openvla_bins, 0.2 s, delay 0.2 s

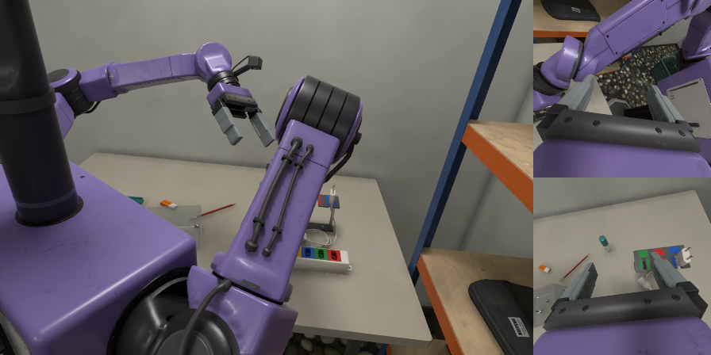R 61 -3 970, -1 19 98, 100 7 0, 94. L -29 -82 716, 45 84 -30, -61 4 -79, 94. Base. Camera 1468, 6 -87 -49

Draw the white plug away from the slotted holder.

127 128 128 128 128 128 255 128 128 128 128 128 128 255 142 128 116
